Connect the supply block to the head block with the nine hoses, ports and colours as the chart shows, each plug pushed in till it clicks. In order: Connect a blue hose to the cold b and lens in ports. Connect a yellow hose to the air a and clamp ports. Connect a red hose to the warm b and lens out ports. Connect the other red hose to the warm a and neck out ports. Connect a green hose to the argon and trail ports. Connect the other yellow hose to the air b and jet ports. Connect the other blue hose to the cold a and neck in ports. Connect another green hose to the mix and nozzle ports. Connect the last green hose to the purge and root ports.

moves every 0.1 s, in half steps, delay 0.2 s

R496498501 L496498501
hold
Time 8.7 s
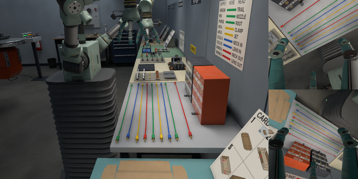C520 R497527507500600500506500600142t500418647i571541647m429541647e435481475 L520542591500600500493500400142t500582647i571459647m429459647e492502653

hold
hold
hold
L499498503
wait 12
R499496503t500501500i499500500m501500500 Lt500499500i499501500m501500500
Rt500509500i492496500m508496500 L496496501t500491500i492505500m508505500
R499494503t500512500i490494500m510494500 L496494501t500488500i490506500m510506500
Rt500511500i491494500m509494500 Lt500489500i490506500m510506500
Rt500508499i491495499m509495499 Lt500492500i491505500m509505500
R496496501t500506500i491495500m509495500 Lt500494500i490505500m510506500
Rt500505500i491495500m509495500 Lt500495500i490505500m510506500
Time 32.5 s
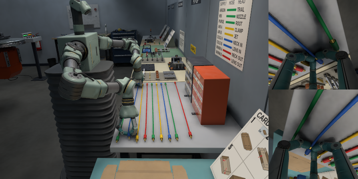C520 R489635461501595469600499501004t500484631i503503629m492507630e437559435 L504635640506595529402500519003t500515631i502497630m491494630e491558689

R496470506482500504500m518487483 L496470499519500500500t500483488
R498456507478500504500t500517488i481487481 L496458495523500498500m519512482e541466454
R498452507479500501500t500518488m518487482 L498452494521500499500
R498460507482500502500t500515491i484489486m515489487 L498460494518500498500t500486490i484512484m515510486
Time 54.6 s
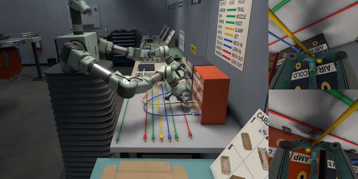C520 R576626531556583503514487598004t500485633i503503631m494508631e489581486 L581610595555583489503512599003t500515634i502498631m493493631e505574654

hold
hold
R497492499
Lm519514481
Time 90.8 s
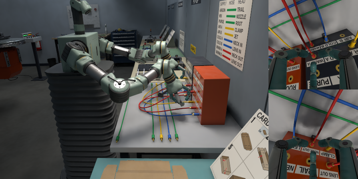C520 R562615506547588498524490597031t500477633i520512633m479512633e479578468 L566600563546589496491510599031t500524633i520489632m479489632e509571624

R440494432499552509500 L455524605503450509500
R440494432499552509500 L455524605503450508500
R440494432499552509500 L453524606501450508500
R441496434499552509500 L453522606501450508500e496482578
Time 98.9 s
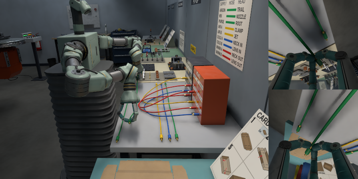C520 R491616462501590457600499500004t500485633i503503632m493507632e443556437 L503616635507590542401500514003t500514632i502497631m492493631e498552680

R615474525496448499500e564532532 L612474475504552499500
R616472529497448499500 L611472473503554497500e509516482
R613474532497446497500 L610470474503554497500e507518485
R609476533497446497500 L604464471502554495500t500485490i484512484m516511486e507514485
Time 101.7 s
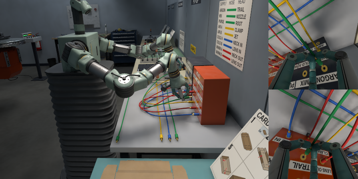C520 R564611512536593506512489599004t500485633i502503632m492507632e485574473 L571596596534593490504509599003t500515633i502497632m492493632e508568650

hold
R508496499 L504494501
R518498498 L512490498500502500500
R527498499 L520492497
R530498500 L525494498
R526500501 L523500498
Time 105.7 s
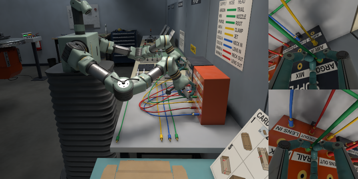C520 R575609511556583503514487598013t500482632i509506630m489509631e483579474 L580593595552585488508509599013t500518632i509494630m488492630e507572650

R491484499i502501501m493502502 L491486503t500501500i501499501
R481470500499500503500t500501500m493502502e501494497 L481472507500498500500t500499499
R464452500499500509500 L463454509499496504500t500498499
R448442497497502516500m495501502 L447442512500490511500
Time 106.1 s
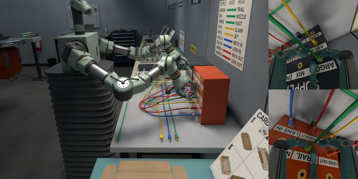C520 R574608511556583503513487598030t500476632i521512632m482511631e483579474 L580592595552584489508509599032t500525633i521488633m481488632e507572650

R435446483497510520500m500500501 L435450521501478515500
R429462468495522523500i499500500m502499500 L433470532500466519500
R431484450497534520500 L439500543502456516500
R437504437498544518500 L448522550501450515500
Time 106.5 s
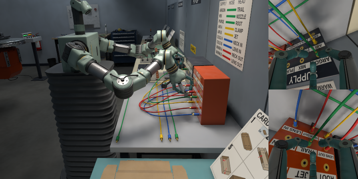C520 R567601510551586501516489598032t500477632i521512633m478512634e483575471 L573585597549587492501509600030t500523632i520488633m480488632e507567652

R446516430498550513500 L455538554502448512500
R448522425500554511500 L458544555501446510500
R450524424499556509500 L461546556501446510500e491496529
R448524425499556509500 L459546557501446508500e490498527
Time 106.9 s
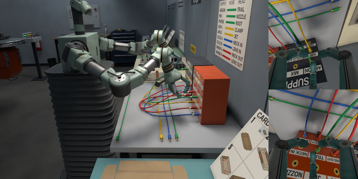C520 R558602500542590490538493592031t500477632i520512633m479511633e481570466 L565588604543590503476508597030t500523632i520488633m480488632e507562658

R448524425501554508500 L461546556501446508500
R448524425501554508500 L461546556501446508500
R449524423501554508500 L461548556501446508500
R450524424503554508500 L461548556498446507500
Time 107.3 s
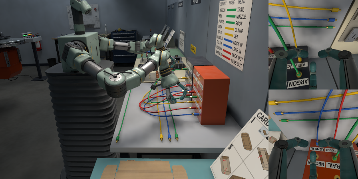C520 R551606489534592479562495578030t500477632i520512633m479511633e477568461 L559596613537592515450506587030t500523632i520488633m480488632e506561663

R449524423503554508500 L459548559498444507500
R449524423502556506500 L459548559498444507500
R449524423502556506500 L459546559498444507500
R450524424504556505500 L459546557498446505500e485508529
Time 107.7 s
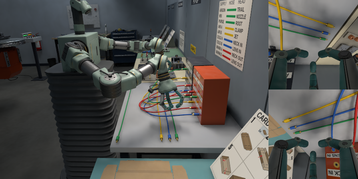C520 R543610477524593472582496558030t500477632i520512633m479511633e472567456 L553603621528593524428504569030t500523632i520488633m480488632e504560668

R449524423504554505500 L459546559496446506500
R448524425504554505500 L459546557496448506500
R451520428504550505500 L462544556496450506500
R456518437504544505500 L466540548498456505500
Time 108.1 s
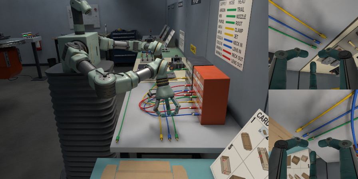C520 R536614465513594469595498532030t500477632i520512633m479511633e467565451 L547611630517594529411502546030t500523632i520488633m480488632e501560673

R466514451503536503500 L474530539499464503500
R475510464501526502500 L478522529499474503500
R484504478501516502500 L488512519
L491506512498492501500
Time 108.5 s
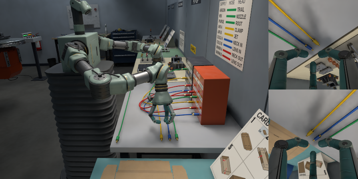C520 R529617456503595469600500510030t500477632i520512633m479511633e462564448 L542617637508595530403501525030t500523632i520488633m480488632e498561678

R494498496500504500500 L496500506500496500500
hold
hold
hold
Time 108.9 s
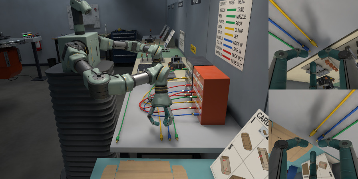C520 R528618453501595469600500505030t500477632i520512633m479511633e461564447 L541618639506595530402500520030t500523632i520488633m480488632e497561679

R498512507 L496514495500498500500
R498530511500502500500 L497532491500496500500
R497556516500504500500 L495558485498494501500e500548477
R497572516e505548520 L495574485e498560475
R496574514 L494574489500496500500e494562477
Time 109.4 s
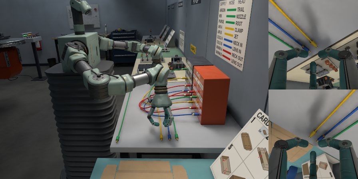C520 R528620454501595469600500504030t500477632i520512633m479511633e461565447 L541620638506595531402500519030t500523632i520488633m480488632e498562679

R497564510t500503501i496497500m504498500 L494564496500498500500t500496500i496502500m503502500
R498546505t500511501i490494500m511494500 L495546498t500489500i489506500m510506500
R497530503t500504501i495497500m505498500 L496532499t500496500i495503500m504503500
R497520503t500504499i495497499m505497499 L498520501t500497500i495503499m504503500
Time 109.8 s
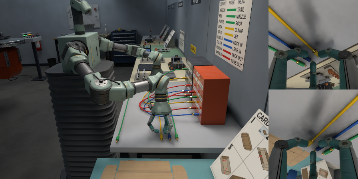C520 R528630456500595469600500503029t500477632i519512633m480511633e461571449 L541630636505595531401500517029t500522632i519489633m481488632e497570676

R498512501t500499499i495497499m501499499 L498514501t500502500i495503500
Rt500499499 Lt500502500
R497510499
Ri497497501 Lt500501500i497503500
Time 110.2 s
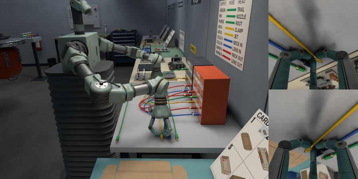C520 R528634456501595469600499503015t500483633i511508632m486508633e461573450 L541634636505595530401500517015t500517633i511493632m486492633e496573675

Li497503501m499499500
Ri498498502
Ri498498501 Li498503501
Ri498498501 Li497503501
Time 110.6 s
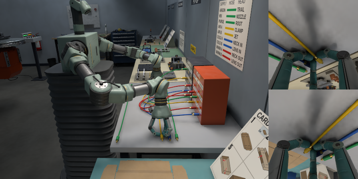C520 R528634456502595470600499503012t500482632i506505631m487508633e461573450 L541634635506595529401501517012t500519633i506495631m487493633e496573675

Ri497497501
Lt500496498i498503497m504503497
Rt500504498i498498498m504498497 Lt500488494i490507490m513508491
Rt500511494i491493490m513492490 Lt500482489i484511481m520512483
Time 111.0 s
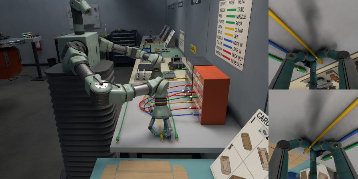C520 R528634457502595470600499503010t500482632i503503632m487508633e461573450 L541635635506595529401501517010t500519633i502497632m486492633e496573675

Rt500517489i484489482m520488483 Lt500482488i482512480m520511483
R495500498496502501500t500518488i482488480m520488482 L498500505504500501500t500482488m519512483
R496490499492502503500 L497490503509500501500
R496476501486500503500 L498478501515500499500
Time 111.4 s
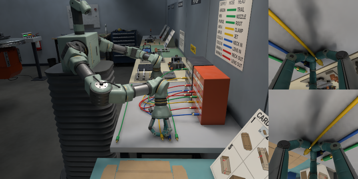C520 R528635456502595470600499503005t500484632i502503630m491507630e461574450 L541635635505595529401500517003t500515631i501497630m491493630e496573675

R498462505480500503500t500517489m519487483 L497462499521500499500i481513480m518512483
R498452507477500502500t500517488i481487480 L498452494521500499500
R496452508479500501500m519487482 L496454495519500500500t500485489i482512482m516511485
R496464506485500501500t500516489i482488482m518488484 L497464497515500499500t500488492i486510487m512509490
